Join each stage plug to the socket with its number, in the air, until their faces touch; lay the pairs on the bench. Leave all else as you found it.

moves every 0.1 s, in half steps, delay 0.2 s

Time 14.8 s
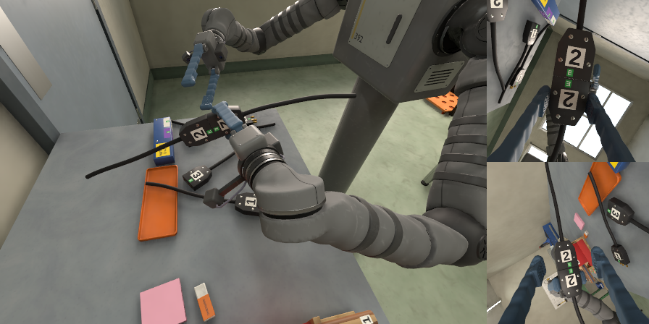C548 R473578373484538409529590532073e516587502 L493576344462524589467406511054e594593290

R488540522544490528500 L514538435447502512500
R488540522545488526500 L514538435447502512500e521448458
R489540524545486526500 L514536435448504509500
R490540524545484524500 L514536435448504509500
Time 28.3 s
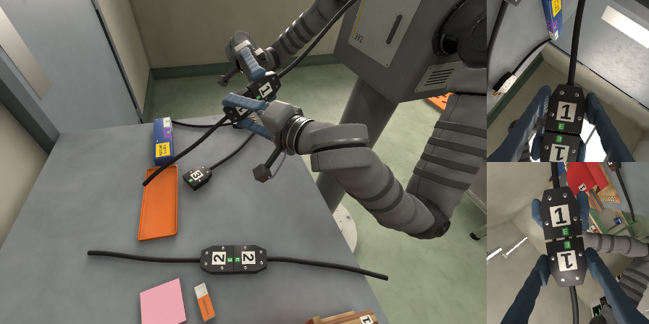C548 R514567367522495403544589506054e533606498 L497576358438525574455411492053e601614312

R498502499
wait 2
R491504498500502500500 L508496506500504500500
R486504496501504502500 L514492511502506499500
R484506494501506504500 L519490513
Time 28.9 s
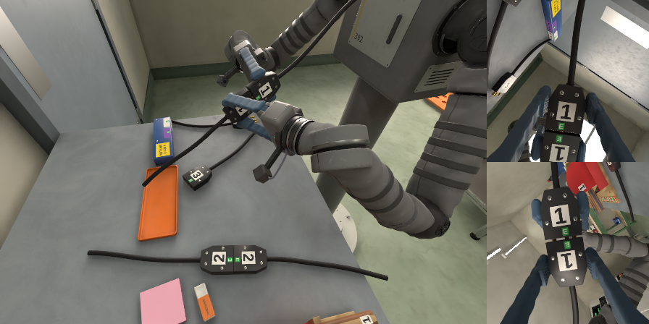C548 R514567367522496403544590506054e532606498 L497576358437524574456411492053e601614312

R479506494 L524490518504508501500
R477508494501508504500 L525490520
hold
R480506496 L517492516
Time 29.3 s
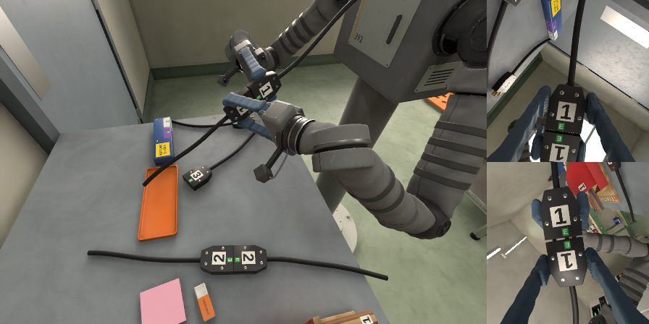C548 R514567367522496403544590506054e532606498 L497575358438524574456410492053e602614312

R484504496499504502500 L514494511502506499500
R489504497501502502500 L506496506500504500500
R494502500500500500500 L501500502498500501500
R498500499500500500500 L500500500
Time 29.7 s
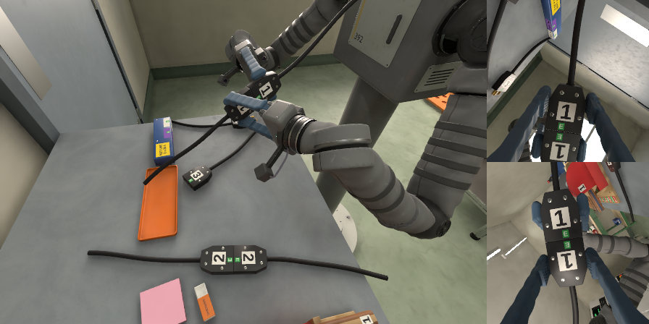C548 R514567367522496403544590506054e532606498 L497575359438524574456410492053e602614312

R500500500 L500500500
L499500498
hold
R500500500
hold
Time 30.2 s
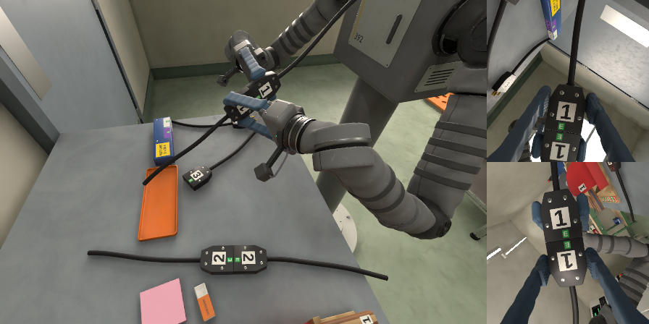C548 R514567367522496403544590506054e532606498 L497575359438524574456410492053e602614312

L500500500
hold
R500500500500498500519
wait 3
R501500502
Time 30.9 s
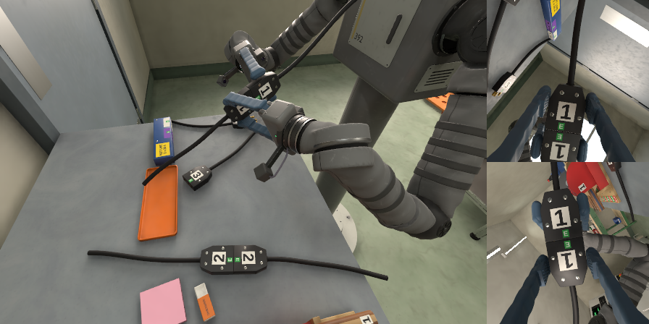C548 R514567367522496403544590506073e532606498 L497575358438524574457410493053e602614312

R498500509
R494502521 L500500500500498500500
R485504546 L502504499493498496500
R478508572502500499500 L504512499486496494500e495490485
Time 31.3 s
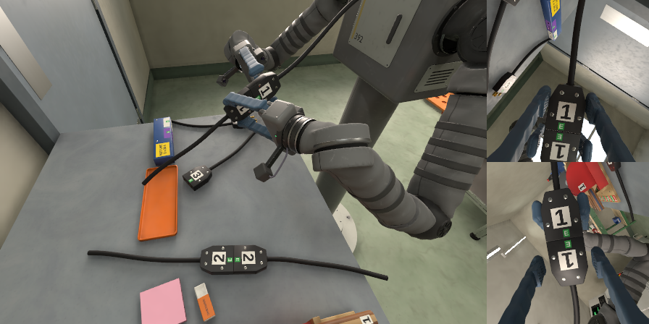C548 R513567369523496403544590506073e532606499 L497576358437524574457410493053e602614312

R474514585507498502500 L506520498475496487500
R474520587514496506500 L508528498468494483500
R480528571524492510500 L509534495460492479500
R483536553533490513500 L511536495458492477500
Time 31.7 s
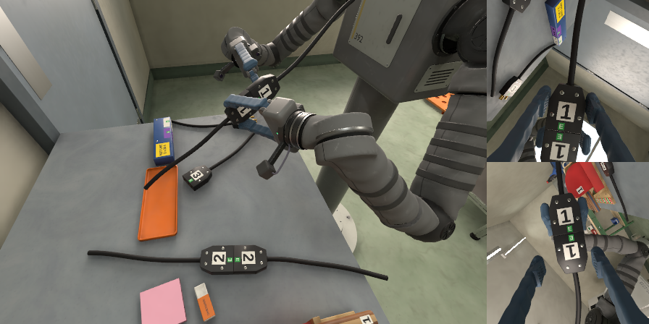C548 R510569380523499403543590509073e534603509 L498578358437535570452412501053e601611308

R486542538541486517500 L512536492455492476500
R486544531545486518500 L512536492455492476500
R488546531547484517500 L514536492456492473500
R488546531547484517500 L514536492456492473500
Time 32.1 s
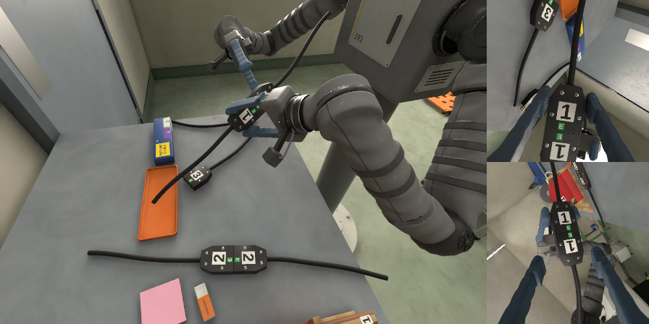C548 R507575387528519406534590529073e528593515 L499584358440558555441422519053e596601297

R486546531547484517500 L514534492456494473500
R486546531548484519500 L512534492456494473500e434406455
R488544531547484517500 L512534492456494473500e430392456
R488544531547484517500 L514534492456494473500e428382461
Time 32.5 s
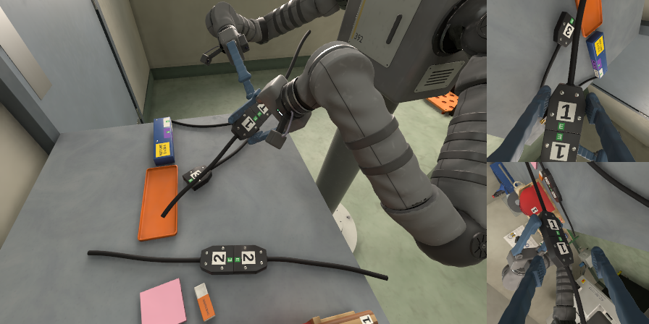C548 R505583392533548419520581555073e519581516 L502591357450579534429440535053e587589289

R488544531547482517500 L516534491458496473500e425380475
R486544531547482517500 L515532489458496471500e423382488
R486544531547482517500 L515534489460496470500e421384501
R486544531546482515500 L514534490458494471500e419386514
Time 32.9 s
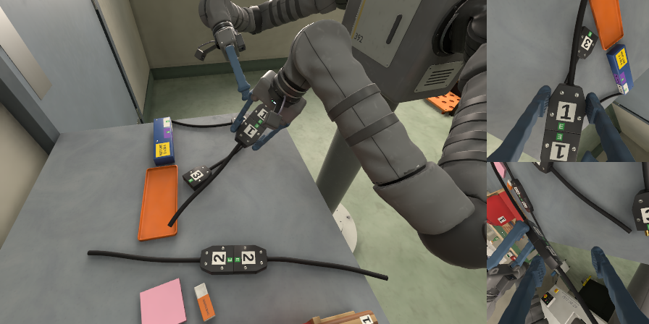C548 R503590397535569436507566575073e511571513 L504596356462592513420461545053e575570284

R486542531546480515500 L516536491458494471500e418390527
R486542531546480515500 L516540491460494470500e419398537
R487542533546480515500 L514552492462496472500e429416542
R487542533548480515500 L510566493468496476500e440438543
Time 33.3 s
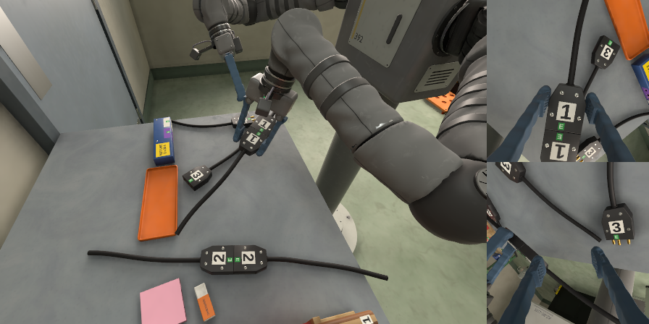C548 R501596401534583456495548587073e505561507 L506602355475597493415482549053e562553287

R487540533548480513500 L509584495478498484500e459466536
R486540531548480513500 L505594496487498491500e474488525
R488538531545480511500 L504590499494500495500e489510514
R488536529541480513500 L502576499e498524507
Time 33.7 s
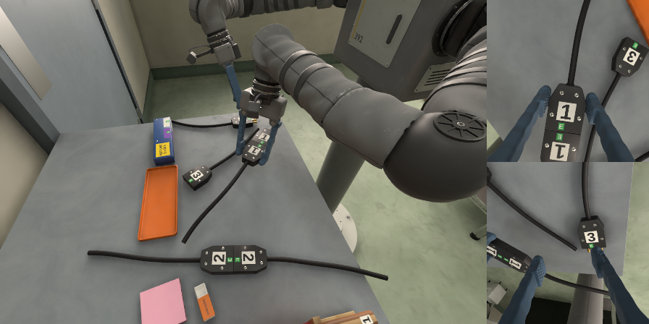C548 R499603406531593482483524595073e500552498 L507614354486597478413499549053e554545294

R489528524535484510500 L501554502e502526501
R491520519525488507500 L501534502e504520499
R495512512516494504500 Le504510499
hold
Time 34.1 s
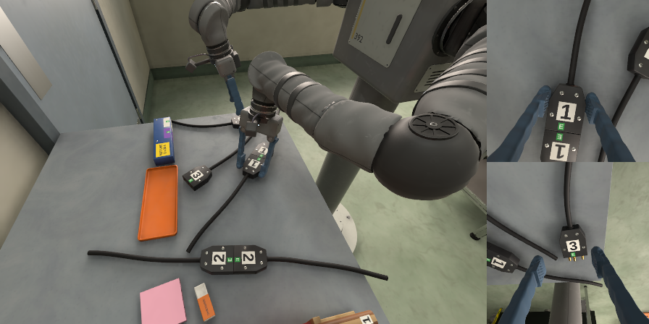C548 R497608411526597505472502596073e497546490 L508625354487596477413500549053e553549295

hold
hold
L500500500500500500500
hold
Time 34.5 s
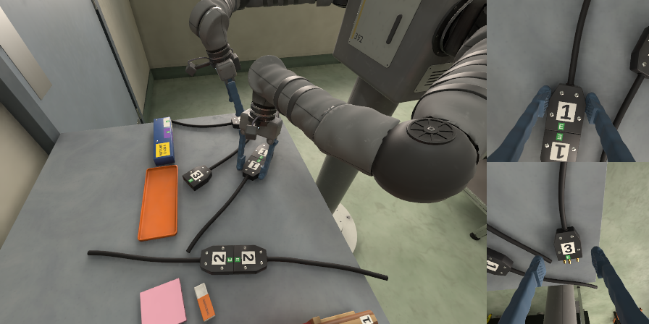C548 R497608411525596507472500596073e496545488 L508625354487597478413500549053e553549295

L500502500500500500519
hold
hold
hold
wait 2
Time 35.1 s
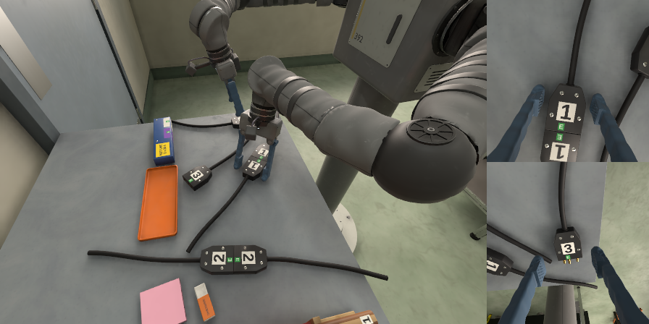C548 R497608411525597507472500596073e496545488 L508625354487597478413500549072e553550295

L500498500
L500490500
L500478500
L501454504
L502428506
L490406509498504501500
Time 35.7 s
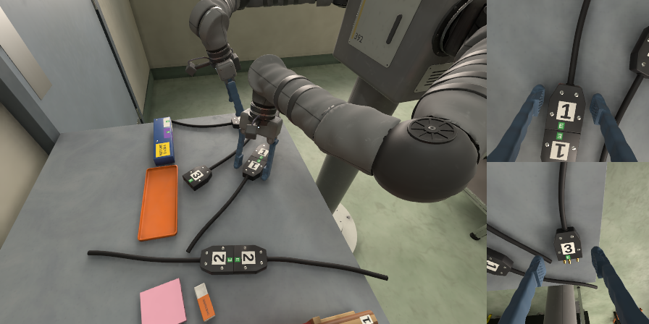C548 R497608411525597507472500596073e496545488 L508623354487597478413500549072e553548294

L473396508497508503500
L442404503493516504500
L411420496490522507500
L388452488486526508500
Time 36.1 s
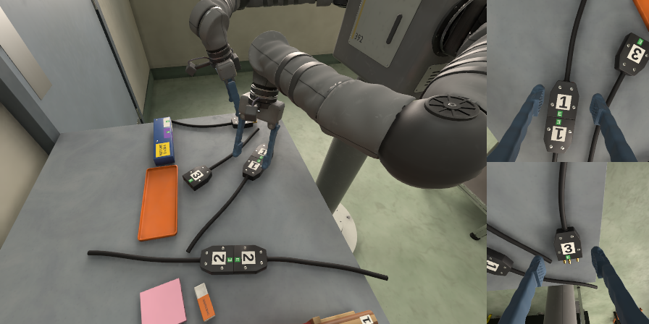C548 R497608411525596507472500596073e496545488 L506609355485596477414499551072e551538295

L374482486485528511500
L374516484485528513500
L383538485487528512500
L407544489490522509500
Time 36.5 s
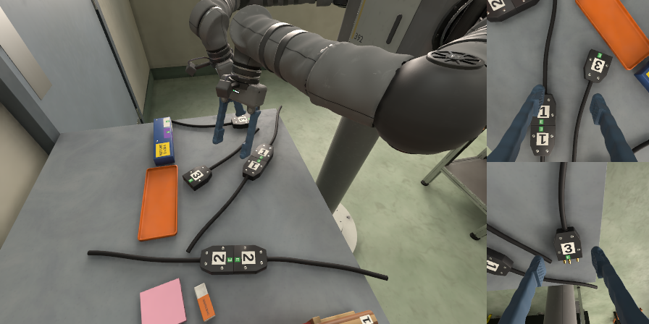C548 R497608411525597507472500596073e496545488 L486602353477593472423500564072e547533301

L434540491494516506500e487516519
L463526495495510506500
L482514497
hold
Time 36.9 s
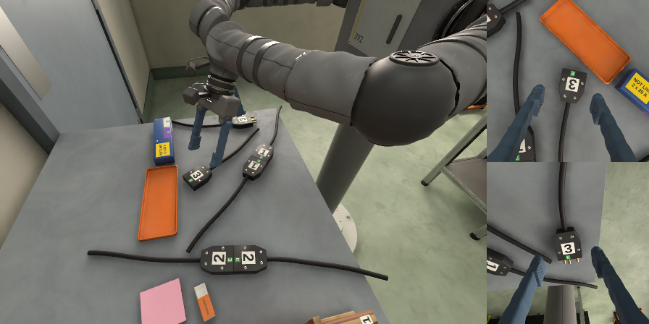C548 R497608411525597507472500596073e496545488 L474608351471591471430501571072e544536305

hold
hold
hold
R504512501 L495512497
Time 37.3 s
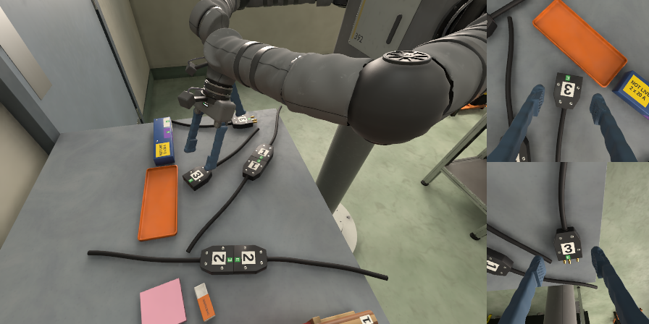C548 R497608411525597507472500596073e496545488 L473609351470591470430500572072e543536305

R507526502 L490524495500502500500
R513550502 L484546490
R516568504 L479564487500504500500
R515574502 L482570489e497534505
R511568501 L486566489e496522507
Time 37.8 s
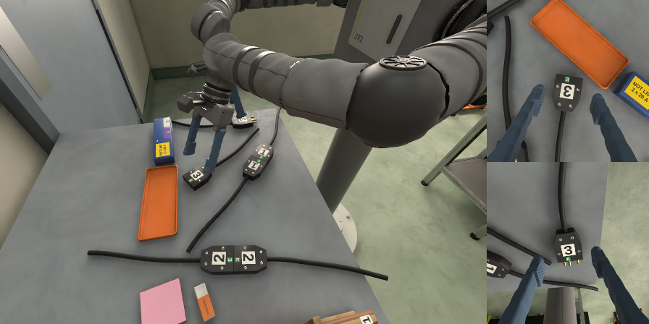C548 R498613411525596507472500596073e497548489 L471613350470591471431500572072e543539306

R506552500 L492550494e497510505
R502536501 L497534497
hold
hold
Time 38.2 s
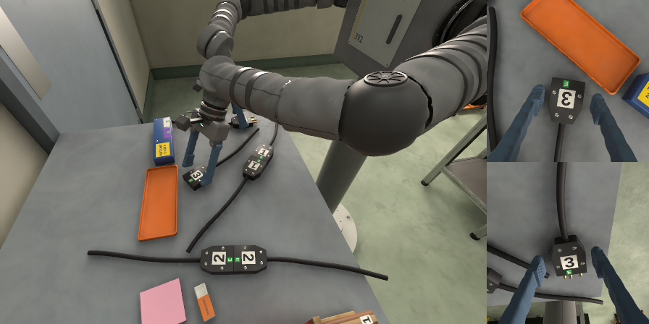C548 R500623412525596507472500596073e498554489 L469623348469591471432500573072e543542307

hold
hold
R500500500500502500460 L500500500500500500460
R500500500500500500460 L500500500500500500460
R500500500500500500460 L500500500500500500460
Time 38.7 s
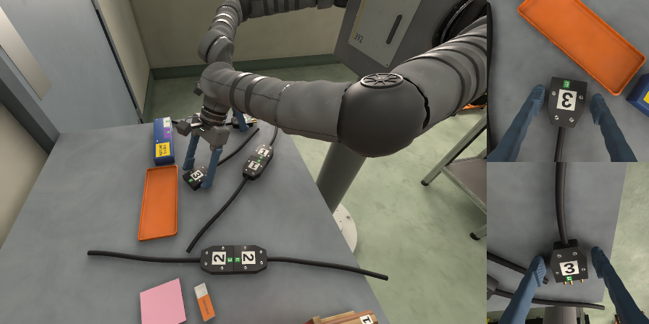C548 R500625412525597507472500596073e498554489 L469625348469591471432500573072e543543307

L500500500500500500460
R500500500500500500460 L500500500500500500460
R500500500500500500490 L500500500500500500490
R500498500500500500490 L500500500500500500490
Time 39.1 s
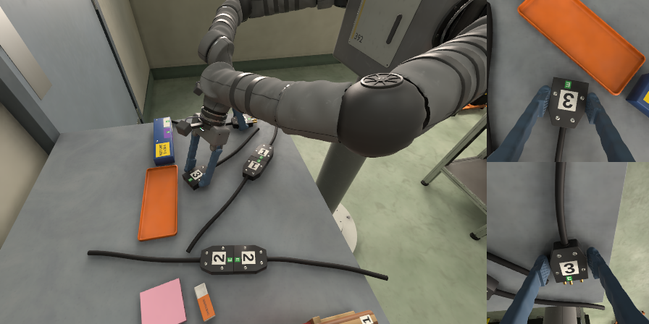C548 R500625412525597507472500596054e498554489 L469625348469591471432500573054e543543307

R500490500500500500490 L500490500500500500490
R500476500 L500476500
R500446500 L501448502
R500416500 L504422505500504500500
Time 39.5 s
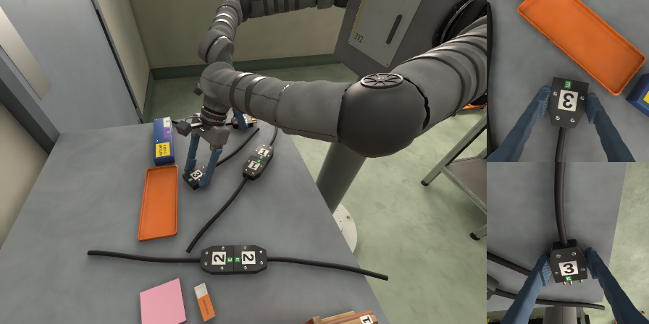C548 R500624412525597507472500596053e498554489 L469624348469591471432500573054e543542307

R498388499500502500500 L511408515502510499500
R491376497500504500500 L523410527501520498500
R468384491500512500500 L536428543503530495500
R441402484500520500500 L544444556503540495500
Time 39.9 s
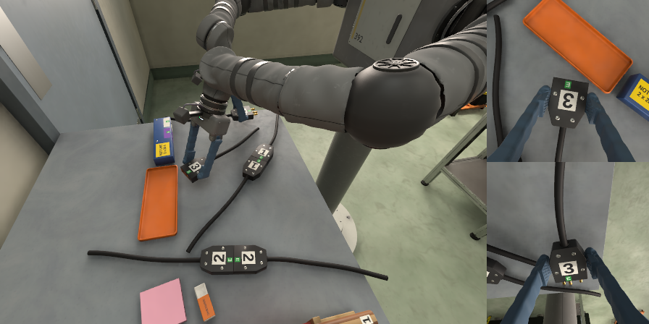C548 R499609412525597507473500596053e497545490 L471611350468591473435500576054e544534305

R409430475501532502500e493462469 L551458566503546495500
R384452470501540502500 L554464569503550495500
R369466467501546502500 L557466571503550497500
R362472465501548502500 L557466571501550498500
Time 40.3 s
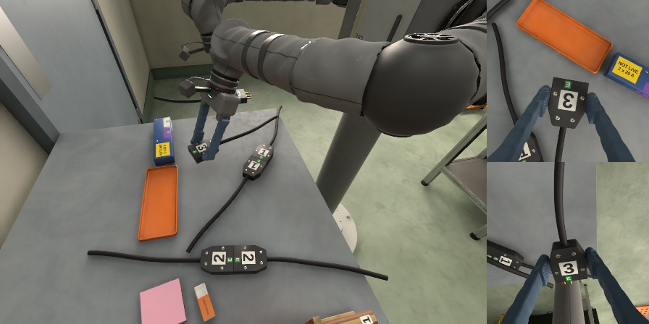C548 R490597409526597504484500599053e496538486 L477604358465592480451500587054e546529302

R366474465501548502500 L557468571502550499500
R381476465501544502500 L557466571502552499500
R423480467501536502500 L557466571501552502500
R470486469501526504500 L557466571501552504500
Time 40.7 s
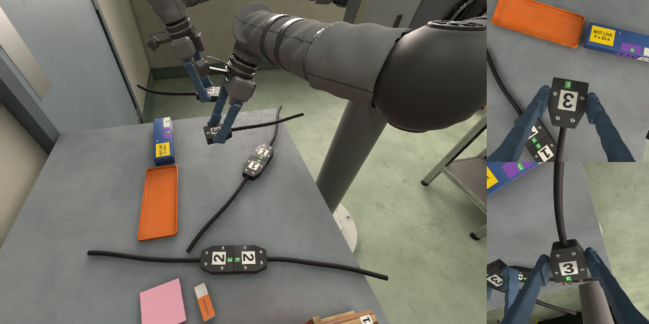C548 R467591402527596497512500599053e495534474 L486598371461592492480500598054e547526301

R519492471 L557466571501550504500
R549496477499508502500 L552466570502548506500
R553500482 L536470562501542504500
R545500489 L519476555499536504500
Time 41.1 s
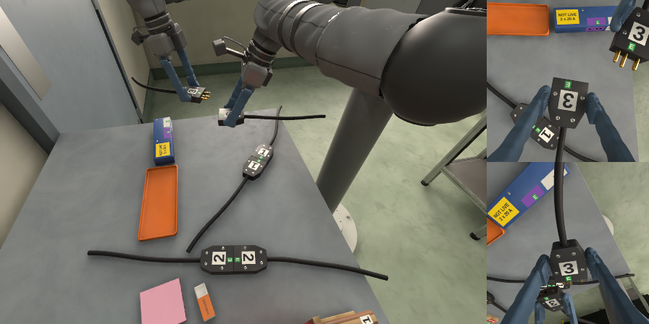C548 R466590398525597494523500597053e495534471 L495593382458591504508500600054e548524301

L500486540
R513500496 L489492526501514502500
L487496512
hold
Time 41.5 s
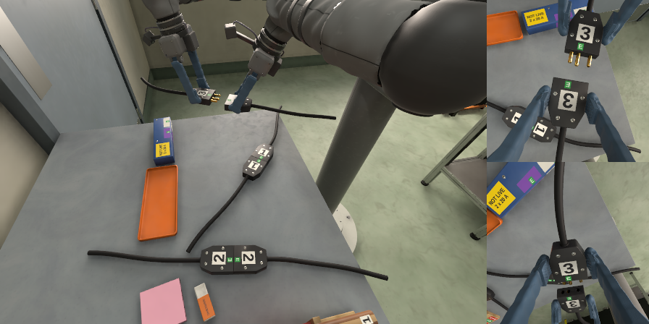C548 R471590396525597493524500597053e495535473 L497590389457590510523500597054e546523303

hold
hold
hold
R506498498502500501500
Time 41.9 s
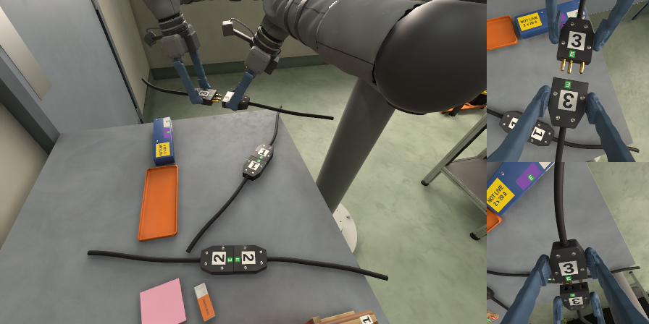C548 R471590396525597493524500597053e495535473 L495589390457590511525500597054e546523303

R512496498503502503500
R516496497
R518496497
R518498497
R522500496 L498498501
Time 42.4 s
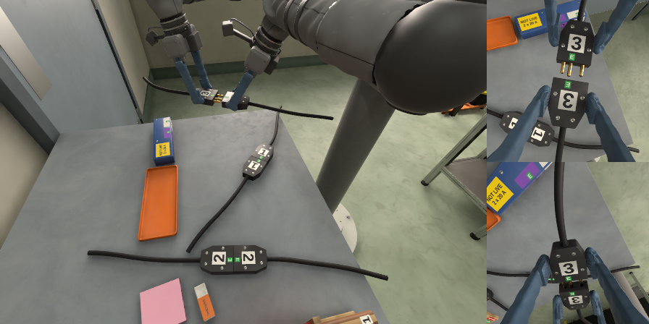C548 R473589396524597494525500597053e495535474 L495589390457590511525500597054e546523303

R525500492501500498500 L496498501
R529500493 L492498502501500502500
R534500490501498496500 L487496504501502504500
R540498488502498491500 L483494505500502506500
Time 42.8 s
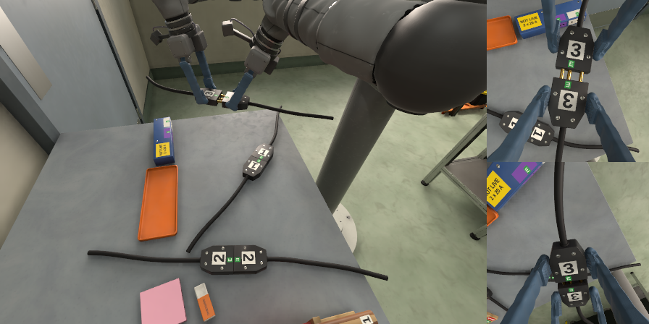C548 R476589395523597495525499597053e495536474 L495589390458590511525500597054e546523303

R540498488 L479494506500502508500
R542498487501498489500 L477494507
R542500487 L473494506501502510500
hold
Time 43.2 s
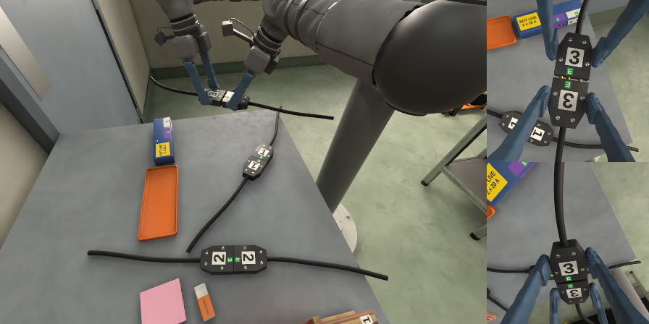C548 R479589395524597495525499597053e495536475 L495589390457590512525499597054e546523303

R530500489 L476494505500502508500
R522500491500496492500 L480496504500500506500
R513500494499498496500e500508494 L486496502499500504500
R503500497499498498500e501508496 L492498500499500502500
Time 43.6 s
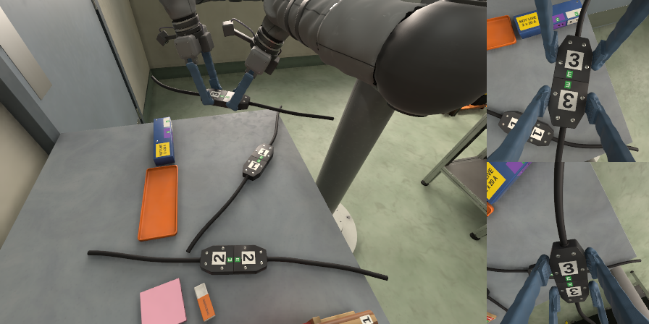C548 R480589395524597495525499597053e495536475 L496589390458590512525499597054e547523302

R499500498500498500500 L496500499498500501500
R499500498 L498500499
R500500500
L500500500
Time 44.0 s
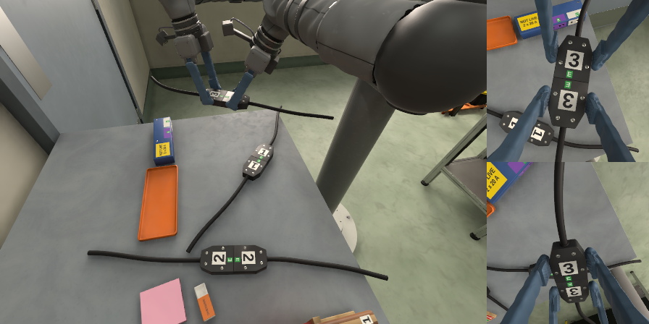C548 R479589394523597495525499597053e495537475 L495589390457590511524500597054e546523303

hold
hold
L500500500500500500519
hold
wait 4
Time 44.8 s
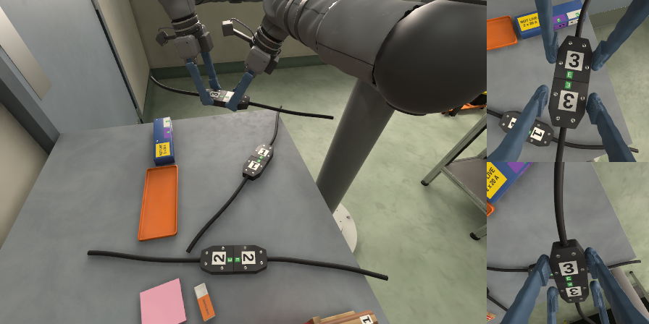C548 R479589394523597495524499597053e495537474 L495589390457590511524499597073e546523303

L502496499
R500500500500502500500 L504488499
R502500499500506500500 L510468497
R503502497501512502500 L517442495
R505504496501520502500 L531424484
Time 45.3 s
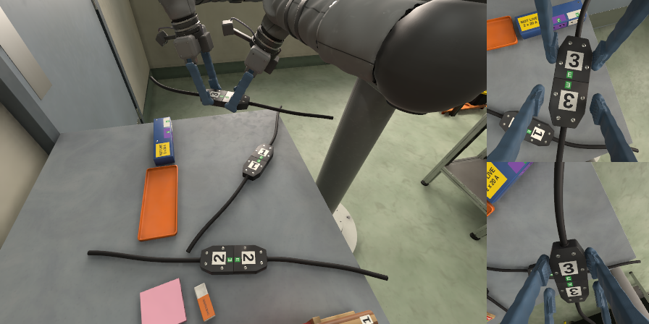C548 R479589394523597495525499597053e495537475 L496588390457590511525500597073e547522303

R509506495503532503500 L548418473
R511510495503542503500 L568432454
R514510492504546505500 L583456437
R514512492504548505500 L584478431
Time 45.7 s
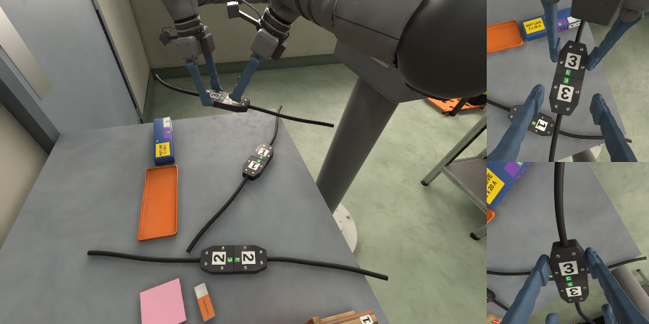C548 R480590394520598493539499592053e495540476 L502576386457590511525500597073e552515298

R514512492503550503500 L571492439
R513512494503550503500 L548498458e547492461
R513512494501550502500 L527500477e525492480
R515512493501550502500
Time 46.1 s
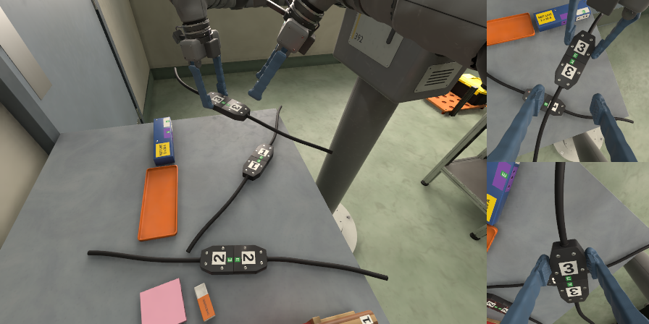C548 R482592393516598490560498580053e495544478 L513573378457589511525499597073e562514288

R514512492501550502500
R514512492499550502500
R514512492499550502500
R513512494499550502500
